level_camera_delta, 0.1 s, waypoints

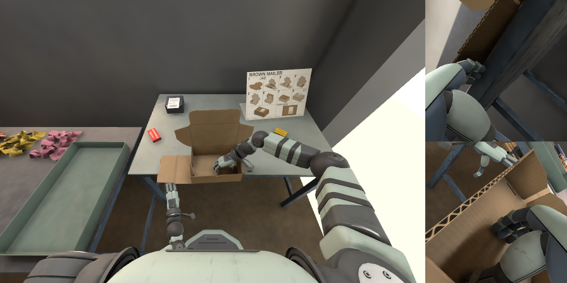R 58 671 338, -1 100 1, -100 -1 -10, 62, tips 14 0 105, 18 75 105, 4 74 105, -11 77 102. L -200 756 269, -20 62 76, 14 79 -60, 81, tips 12 31 89, 18 -110 90, 3 -110 91, -11 -111 88. Base. Head 0 52. Camera 1465, 0 79 62, 100 0 0

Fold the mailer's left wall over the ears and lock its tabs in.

R504515497499500499497t499503500i500501500m500502501r500500500 L490465495493516499500t500500500i500500501m501500500r500500500 B500500500 E497500
